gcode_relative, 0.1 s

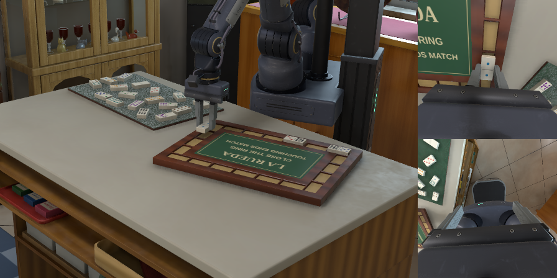R 309 4 316, 0 0 -100, 0 -100 0, 110. L 156 563 51, 0 0 -100, 99 -14 0, 27. Base. Camera -447 2178 713, 32 -87 -38, -93 -35 3

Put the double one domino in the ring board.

T2 G91 G1 X0.5 Y-0.2 Z-5.0 A-0.1 B0.0 C0.5 S14.7
